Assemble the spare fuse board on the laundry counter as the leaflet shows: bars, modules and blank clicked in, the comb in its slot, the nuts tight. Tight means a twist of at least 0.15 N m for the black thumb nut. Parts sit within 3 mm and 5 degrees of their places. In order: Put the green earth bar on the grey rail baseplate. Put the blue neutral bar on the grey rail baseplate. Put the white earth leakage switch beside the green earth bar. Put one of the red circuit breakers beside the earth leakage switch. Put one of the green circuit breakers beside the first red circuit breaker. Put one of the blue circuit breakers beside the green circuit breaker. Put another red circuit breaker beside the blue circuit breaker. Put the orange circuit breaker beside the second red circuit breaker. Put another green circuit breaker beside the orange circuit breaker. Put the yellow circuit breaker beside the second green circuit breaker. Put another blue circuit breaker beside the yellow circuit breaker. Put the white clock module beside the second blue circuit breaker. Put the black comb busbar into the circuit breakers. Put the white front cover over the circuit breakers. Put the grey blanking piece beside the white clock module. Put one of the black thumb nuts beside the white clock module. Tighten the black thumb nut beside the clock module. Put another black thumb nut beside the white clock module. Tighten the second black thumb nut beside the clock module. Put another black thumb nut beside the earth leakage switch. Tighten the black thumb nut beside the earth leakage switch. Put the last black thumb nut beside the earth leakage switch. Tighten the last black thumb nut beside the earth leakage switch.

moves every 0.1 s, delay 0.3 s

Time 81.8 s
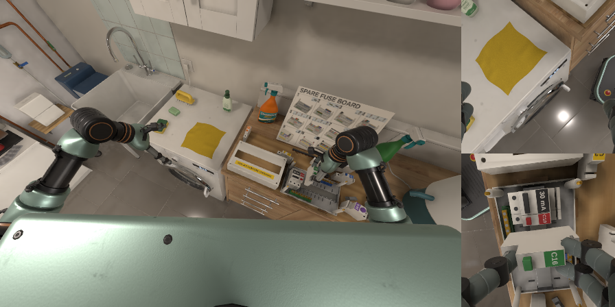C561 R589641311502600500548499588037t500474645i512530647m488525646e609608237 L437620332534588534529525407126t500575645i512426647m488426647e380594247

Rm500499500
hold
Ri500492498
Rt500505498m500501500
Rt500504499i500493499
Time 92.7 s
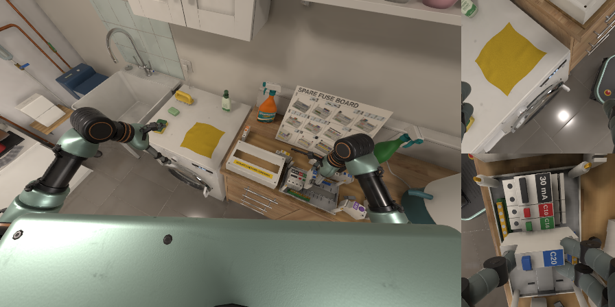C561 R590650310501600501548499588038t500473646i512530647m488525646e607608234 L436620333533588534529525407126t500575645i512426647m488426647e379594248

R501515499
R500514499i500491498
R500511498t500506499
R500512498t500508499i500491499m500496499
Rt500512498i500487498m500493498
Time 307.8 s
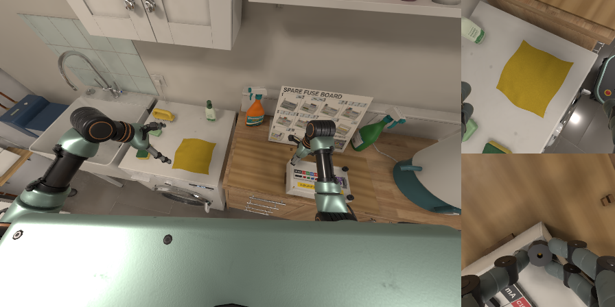C561 R579660335500600500565500576015t500484645i512517647m488513646e578619257 L436620333533588534529525407126t500575645i512426647m488426647e379594248

R499499500500533500500t500518492i500484494m500492497
R499499500500532500500t500520490i500482493m500490496
R500499499500521500500
hold
hold
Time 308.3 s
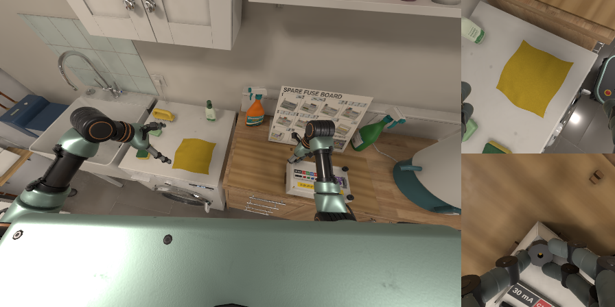C561 R579660335500600500589500545013t500484645i512517647m488511645e578619257 L436620333533588534529525408126t500575645i512426647m488426647e380594248

hold
R501499500500515500500
R500499500500527500500
R500499499500523500500
R501499499
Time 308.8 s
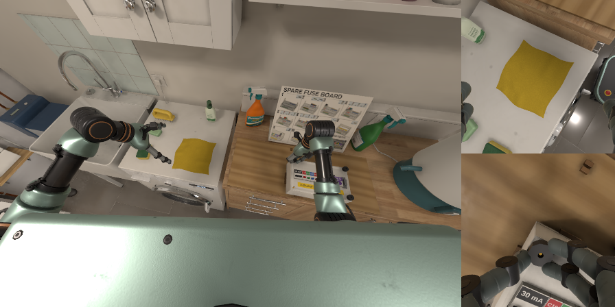C561 R579660334500600500594500533012t500485645i512517647m488511645e577619257 L436620333533588534529525407126t500575645i512426647m488426647e380594248

hold
hold
R501499499500516500500
R500499499500529501500
R500499498500524501500
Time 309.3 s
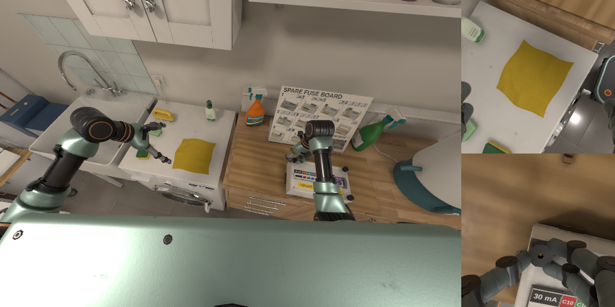C561 R578660334500600500600500509013t500485645i512517647m488512645e577619257 L436620333533588534529525407126t500575645i512426647m488426647e380594248

R501499497500511500500t500519491i500485493m500486494
hold
hold
R500499497500500500500t500515494i500489496m500489496
R500499497500498500500t500505498i500496499m500496499
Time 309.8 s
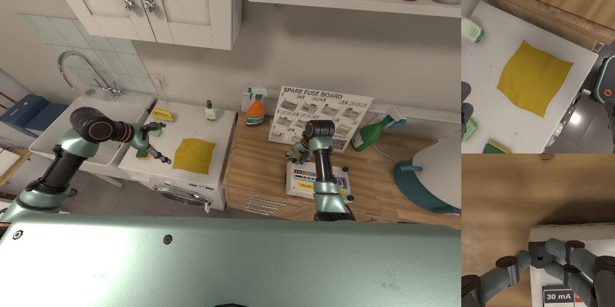C561 R578660335500600500598500481013t500485645i512515646m488513646e577619256 L436620333533588534529525407126t500575645i512426647m488426647e379594247

Rt500499500i500501500m500501500
R500498498500499500500t500498500i500502500m500502500
R500490498t500497500i500503500m500503500
R501480499t500497500i500504500m500504500
R505472499502500500500t500495500i500505499m500506500
R512471500504499500500i500504499m500506500
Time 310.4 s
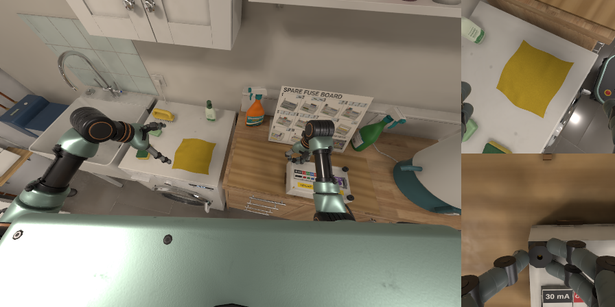C561 R578660335500600501599500483017t500482645i512517647m488515646e577619257 L436620333533588534529525407126t500575645i512426647m488426647e379594247

R528480502501498500500t500497500i500502500
R544492504497498501500
R557498505496497501500
R561500505499497501500
R553505504500497500500
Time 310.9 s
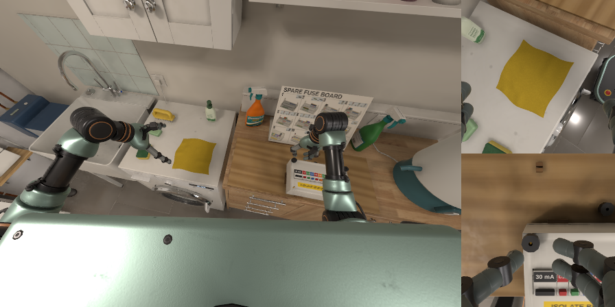C561 R584648335501600503599500485028t500477645i512523646m488522646e585617259 L436620333533588534529525408126t500575645i512426647m488426647e380594248

R539512502
R521526501
R508538500501499499500
R501539499
R499527499
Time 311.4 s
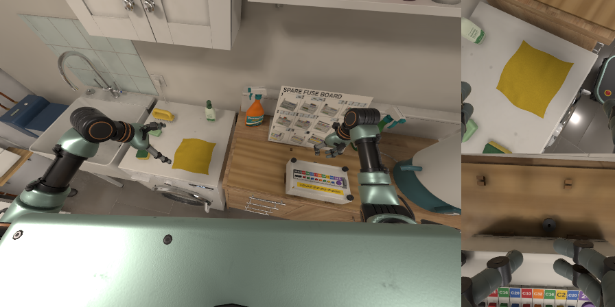C561 R610651338499600500599501489030t500476645i512523647m488523646e604606260 L436620333533588534529525407126t500575645i512426647m488426647e379594248

R500513499
R500504498500500500500
hold
hold
hold
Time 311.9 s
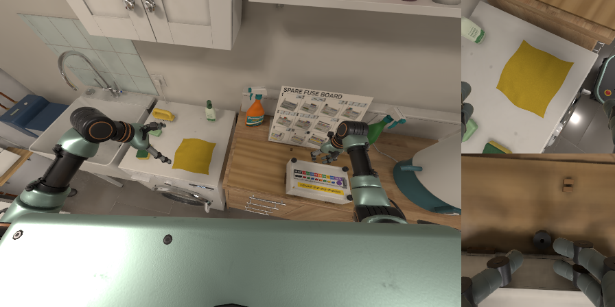C561 R612666338500600500600500490030t500476645i512523647m488523646e601609259 L436620333533588534529525407126t500575645i512426647m488426647e379594248

hold
hold
R499499500
hold
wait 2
R502505498
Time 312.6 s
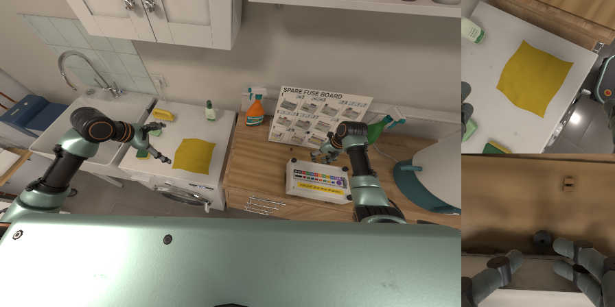C561 R612666338500600500600500490030t500476645i512523647m488523646e600609259 L436620333533588534529525407126t500575645i512426647m488426647e379594248

R503512498
R503522498
R501527498
R500523498
R500514499
R500505499
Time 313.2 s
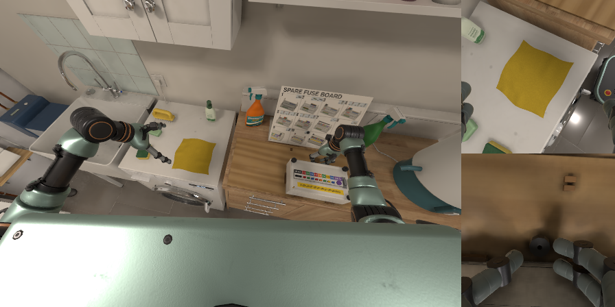C561 R613673338500600500600500490030t500476645i512523647m488523646e599610260 L436620333533588534529525407126t500575645i512426647m488426647e379594248

R500501499
hold
hold
Rt500504500i500497500m500497500
Ri500496500
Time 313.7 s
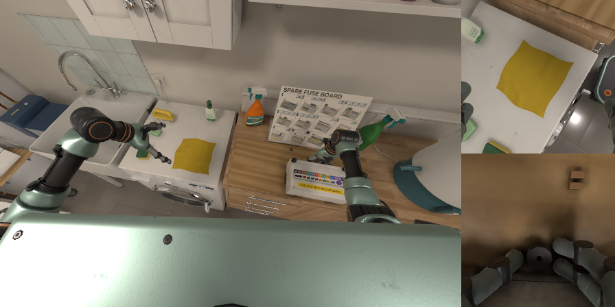C561 R613678338500600500600500490029t500476645i512523646m488523646e597611261 L436620333533588534529525407126t500575645i512426647m488426647e380594248

Rt500505500m500496500
Rt500505500i500495500m500496501
Rt500505500i500495500
Rt500505500i500495500m500496500
Ri500494500
Ri500494500m500497500
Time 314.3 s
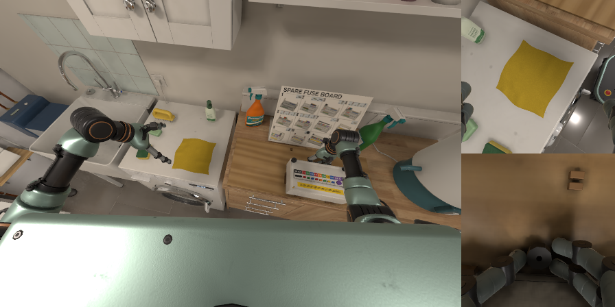C561 R613678338500600500600500490023t500480646i512522647m488518647e597611261 L436620333533588534529525408126t500575645i512426647m488426647e380594248

Rt500503499i500497499m500499500
Rt500507497i500494498m500496498
R498500499t500511496i500492497m500493497
R498492499t500510496i500490497m500492497
R499480499t500510496m500492497
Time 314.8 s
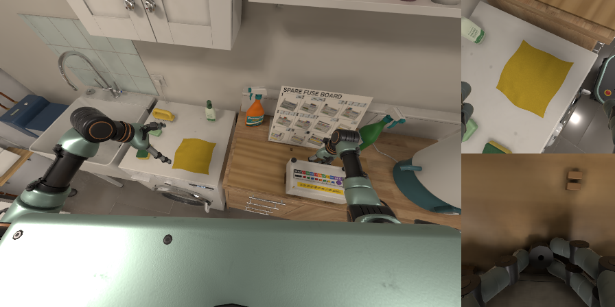C561 R613678338500600500600500490018t500484646i512520647m488516647e597611261 L436620333533588534529525408126t500575645i512426647m488426647e379594248

R500463498500499500500
R500451497500496500500
R496452495500487500500
R492462493500476500500
R488478489500463500500
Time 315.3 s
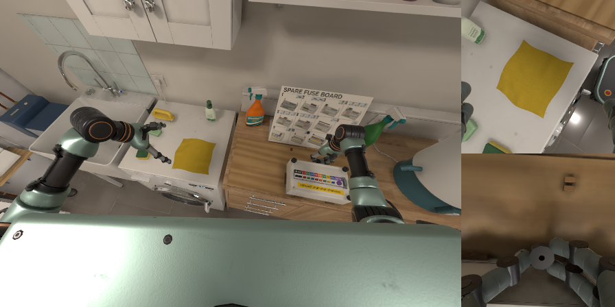C561 R613667338500600500600500491015t500485645i512519647m488515646e600610259 L436620333533588534529525407126t500575645i512426647m488426647e379594248

R485491487500453500500
R483498484500446500500
R482499484500445500500
R481499484500444500500
R481499485500444500500
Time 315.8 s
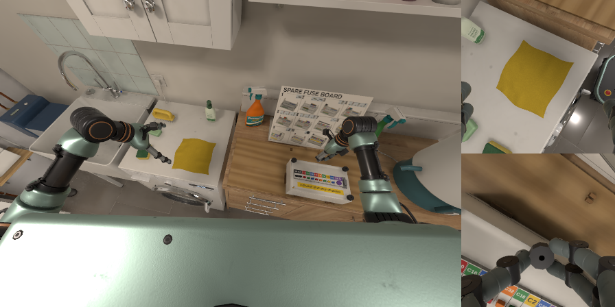C561 R607654333500600501587499549015t500485645i512519647m488515646e605608255 L436620333533588534529525407126t500575645i512426647m488426647e379594248

R482500485500444499500
R483500485500445499500
R482499484500444500500
R482499484500444500500
R482500484500445499500
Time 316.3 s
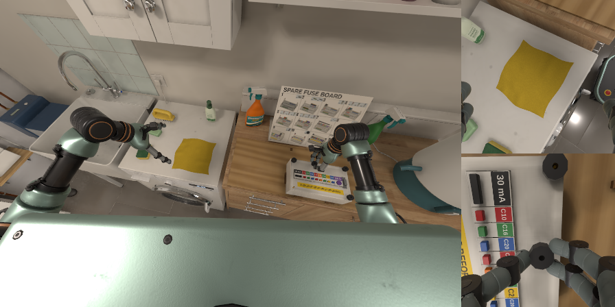C561 R598654326501600501506499600015t500485645i512519647m488515646e603611248 L436620333533588534529525407126t500575645i512426647m488426647e379594248

R482500484500444499500
R481499485500444499500
R482499485500444499500
R482499485500444500500
R482499484500443499500
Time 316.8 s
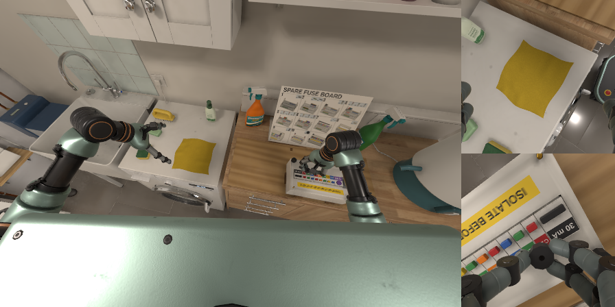C561 R588654318500600501419500559015t500485645i512519647m488515646e598614241 L436620333533588534529525407126t500575645i512426647m488426647e379594248

R482499484501445499500
R482500484500444499500
R482500484500443499500
R483499485500445499500
R484499486500448499500
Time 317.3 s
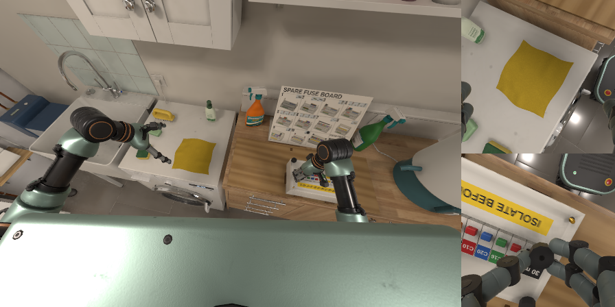C561 R579654311500600502407501464015t500485645i512519647m488515646e590618235 L436620333533588534529525407126t500575645i512426647m488426647e380594248

R485499487501452499500
R489500490501466499500
R494500493500479499500
R497500496500489499500
R500499499500496500500
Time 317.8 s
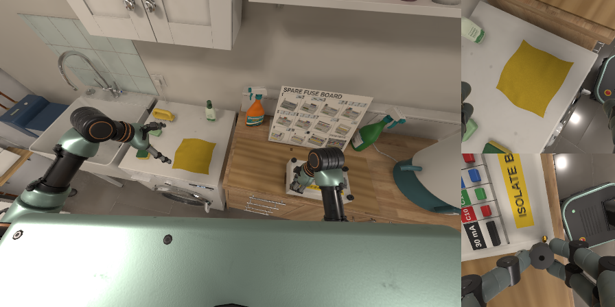C561 R570654304500600503472503404015t500485645i512519647m488515646e578621228 L436620333533588534529525407126t500575645i512426647m488426647e380594248

hold
hold
hold
hold
hold
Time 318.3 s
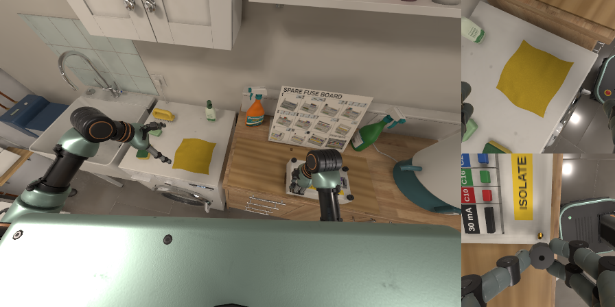C561 R569654303500600502485502401015t500485645i512519647m488515646e574622227 L436620334533588534529525407126t500575645i512426647m488426647e380594248

R500500498
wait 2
R501499499
hold
R503501499
R506503500499500500500
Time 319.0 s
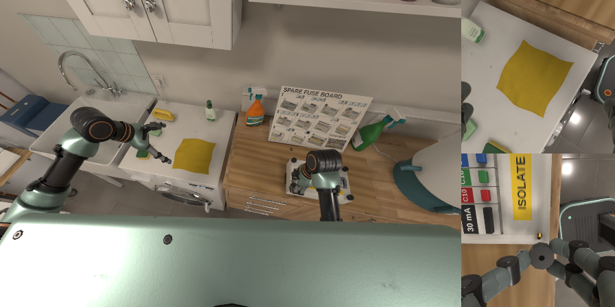C561 R569654303500600502485502401015t500485645i512519647m488515646e574622226 L436620333533588534529525407126t500575645i512426647m488426647e380594248

R508504499498500500500
R508504500
R505504499
R502504499
R500504498
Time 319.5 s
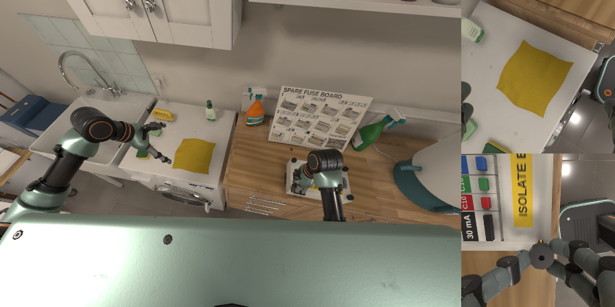C561 R571656303500600501485501401015t500485645i512519647m488515646e578621227 L436620334533588534529525407126t500575645i512426647m488426647e380594248

R500504499
R500503499
R501503499
R501502499
R501501499
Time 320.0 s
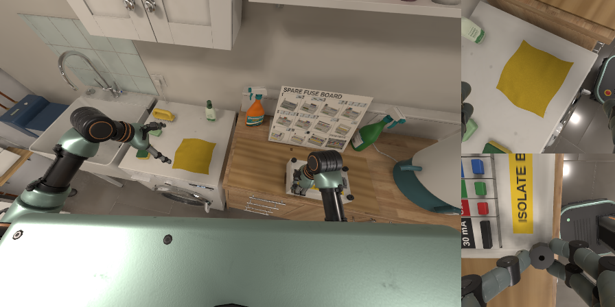C561 R572658303500600501485501401015t500485645i512519647m488515646e579621226 L436620334533588534529525407126t500575645i512426647m488426647e380594248

hold
hold
R501501499
R501503499500504500500
R502503499500523500500
R502501498500544501500
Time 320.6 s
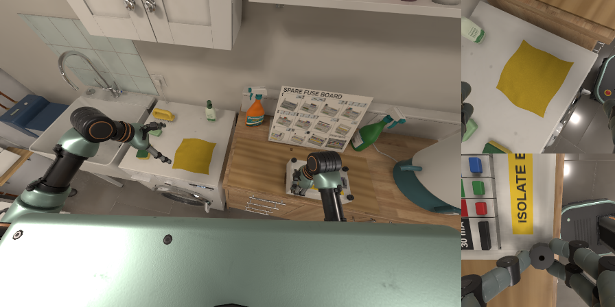C561 R572659303500600501485501401015t500485645i512519647m488515646e579621226 L436620334533588534529525407126t500575645i512426647m488426647e380594248

R503500498500555501500
R503500498500558501500
R502500497499557500500
R502500497499558500500
R502500496500558500500
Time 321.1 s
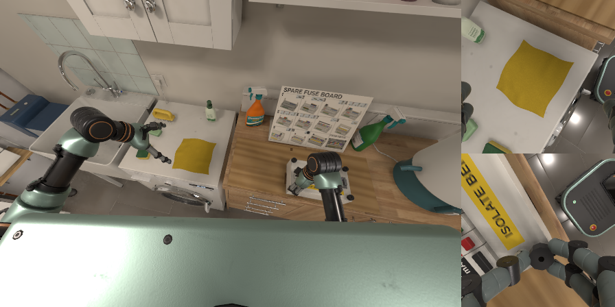C561 R572660303500600501431500428014t500485645i512518646m488515646e580620225 L436620333533588534529525407126t500575645i512426647m488426647e380594248

R501500496500558500500
R501500496500558500500
R500500496500557501500
R500500496500557501500
R499500497500559500500
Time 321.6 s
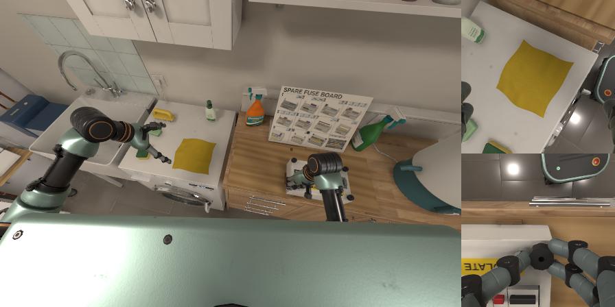C561 R573660302500600500403500524014t500485645i512518646m488515646e580620225 L436620333533588534529525407126t500575645i512426647m488426647e380594248

R499499497500559500500
R498499497500557500500
R498500498500558501500
R498500498500558501500
R498499499500557501500
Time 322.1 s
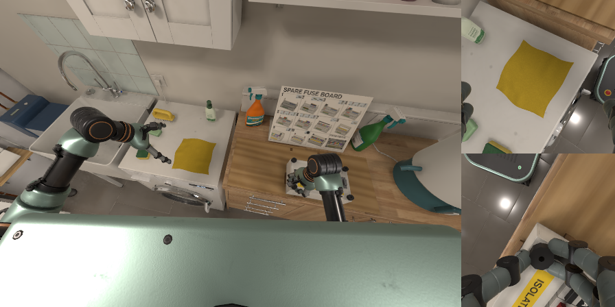C561 R573660301500600501471500596014t500485645i512518646m488515646e580620224 L436620333533588534529525407126t500575645i512426647m488426647e380594248

R498499499499558501500
R498500500499557500500
R499500500500558500500
R499499501500558500500
R499499501500558501500
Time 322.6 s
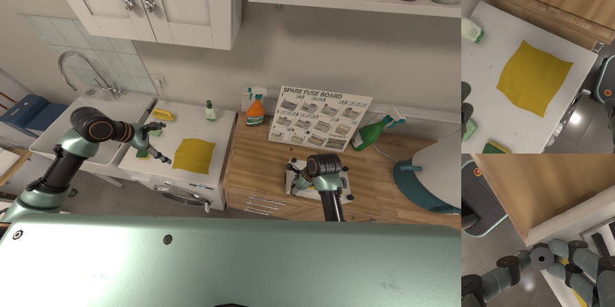C561 R572660301500600500568500573014t500485645i512518646m488515646e578620224 L436620333533588534529525407126t500575645i512426647m488426647e380594248

R500500501500558501500
R500500501500559500500
R501499501500557500500
R501499501500558500500
R502500501500558500500
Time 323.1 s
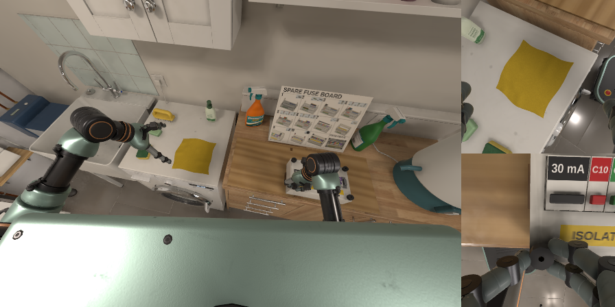C561 R571660302500600500598500478014t500485645i512518646m488515646e577621225 L436620334533588534529525407126t500575645i512426647m488426647e380594248

R502500500500554500500
R502499500500534501500
hold
R501500499500502500500
hold
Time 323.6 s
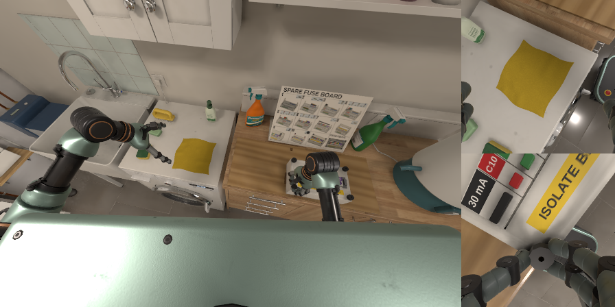C561 R572660303500600500535500406014t500485645i512518646m488515646e577621226 L436620334533588534529525407126t500575645i512426647m488426647e380594248

R501499499
Rt500508497i500494498m500495499
R502499498501498500500t500503499i500498499m500498499
R502498497501493500500t500499500i500501500m500501500
R502499497500474500500t500498500i500502500m500502500
R501499498500454500500t500497499i500504500m500504500
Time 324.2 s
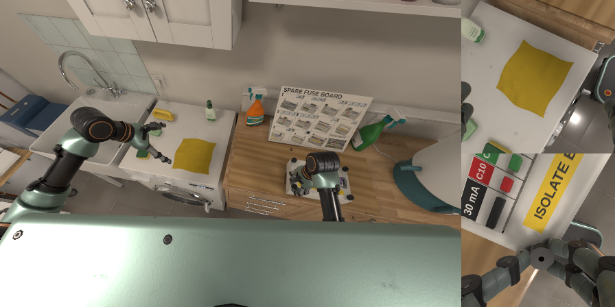C561 R572660303500600500531500405015t500485645i512518646m488515646e578621226 L436620334533588534529525407126t500575645i512426647m488426647e380594248

R500499498500445500500t500497499m500504500
R500499498500441500500i500501500m500503500
R500499498500441500500m500501500
R500499498501443500500t500498500m500501500
R500500498501442500500
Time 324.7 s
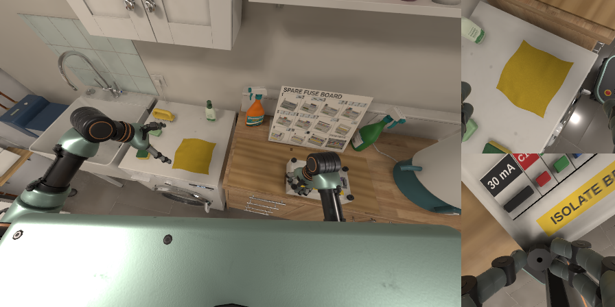C561 R572660302500600500576500435023t500480645i512521646m488519646e578621225 L436620333533588534529525407126t500575645i512426647m488426647e380594248

R501500498500441500500m500501500
R501500499500442500500
R501499499501442500500
R501499498501442500500
R501499498500442500500
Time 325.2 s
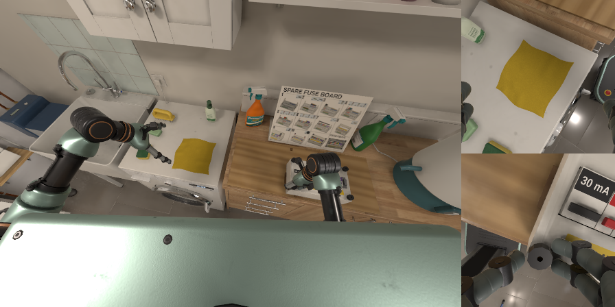C561 R572660302500600500594500534026t500478645i512521646m488521646e578621225 L436620333533588534529525407126t500575645i512426647m488426647e380594248

R501499499500441499500
R501500499500442500500
R501500499500442500500
R502499499501443500500
R501499500501443500500
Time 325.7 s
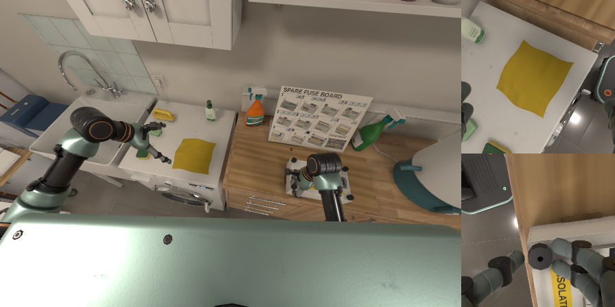C561 R572660302500600500518500598026t500478645i512521646m488521646e579620225 L436620334533588534529525407126t500575645i512426647m488426647e380594248

R501499500500442500500
R500500500500442499500
R501499500500441499500
R500499499500441500500
R501499499500442500500
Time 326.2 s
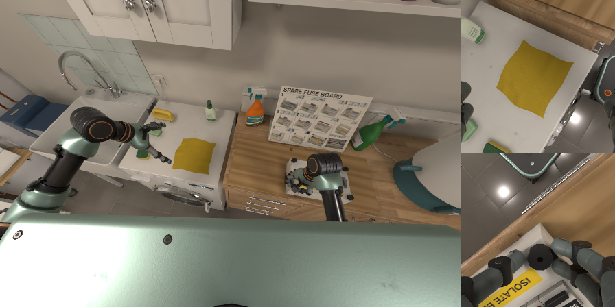C561 R572660302500600500425500566026t500478645i512521646m488521646e580620225 L436620334533588534529525408126t500575645i512426647m488426647e380594248

R501500499501443500500
R500500500501441500500
R500499500500441500500
R500499500500442500500
R500499499500442500500
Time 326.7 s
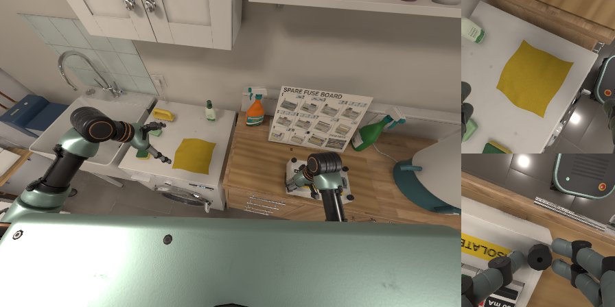C561 R572660302500600500405500468026t500478645i512521646m488521646e580620225 L436620333533588534529525407126t500575645i512426647m488426647e380594248

R499500499501446499500
R500500499501465500500
R500499499500486500500
R501499499
hold
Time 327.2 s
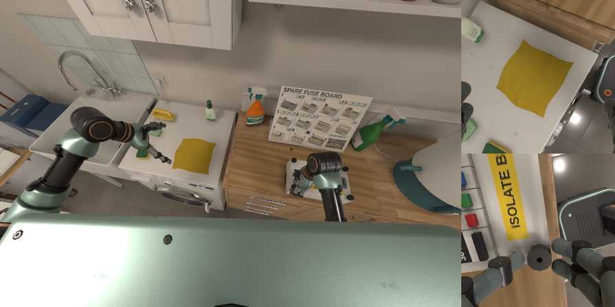C561 R572660303500600500479500402026t500478645i512521646m488521646e579621225 L436620333533588534529525407126t500575645i512426647m488426647e380594248

Rt500503500i500497500m500497500
R501500499500502500500t500504500i500496500m500496500
R501500499500503500500i500496500m500496500
R500500499500505500500t500504500i500496500m500496500
R500499499500509500500t500501500i500500501m500499500
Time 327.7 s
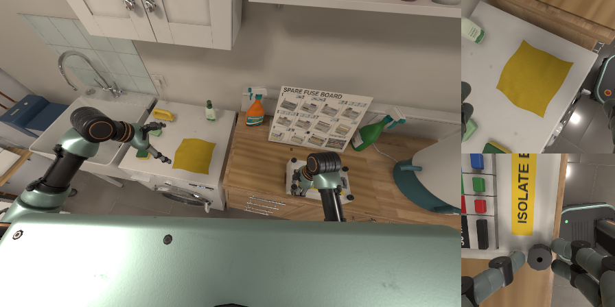C561 R572660303500600500491500400024t500479645i512520646m488520646e579621226 L436620333533588534529525407126t500575645i512426647m488426647e380594248

R501499499500527500500t500503499i500498499m500497499
R501500499500545500500t500506497i500496498m500495498
R501500498500556500500t500507497i500495498m500494498
R501499498500557500500
R501499498500559500500i500497499m500496499
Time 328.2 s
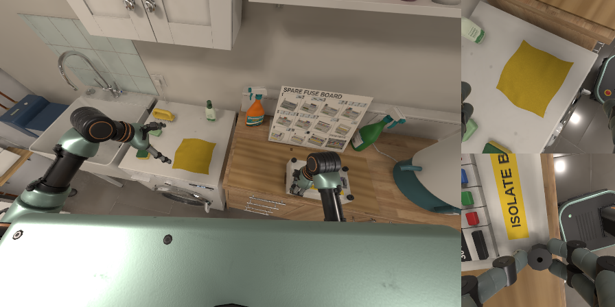C561 R572660303500600500463500407017t500482645i512516646m488517646e579621226 L436620333533588534529525407126t500575645i512426647m488426647e380594248

R501499498500557500500t500506498i500496499
R501499498500558501500
R501499498500558501500t500507498i500495499m500494498
R500499498500559500500
R500499498500559500500
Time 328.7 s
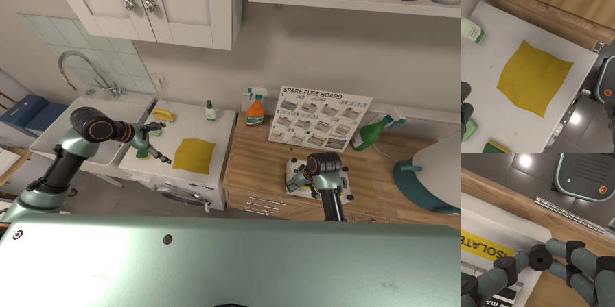C561 R572660302500600500401500483015t500483644i512516646m488516646e579620225 L436620333533588534529525407126t500575645i512426647m488426647e380594248

R500499498500558500500
R500499498500557500500
R499499498500558500500t500507498i500494498m500493498
R499499499500559501500
R500499499500558501500
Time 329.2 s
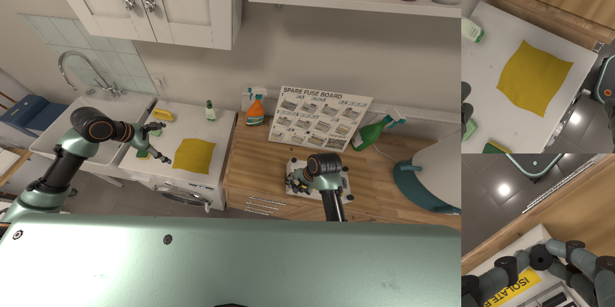C561 R572660302500600500435500576015t500484644i512516646m488516646e580620225 L436620333533588534529525407126t500575645i512426647m488426647e380594248

R500499499500557500500
R499499499500557500500
R500499499500558500500
R500499499500559500500
R500499500500559500500
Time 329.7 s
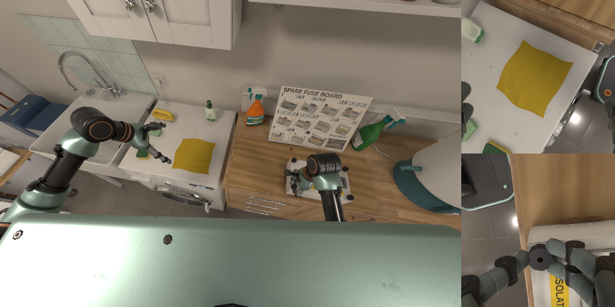C561 R572660302500600500533500595015t500484645i512515646m488516646e579620225 L436620333533588534529525407126t500575645i512426647m488426647e380594248

R500499500500558500500
R500499499500558501500
R501499499500557501500
R501499500500558500500
R501499500500559500500
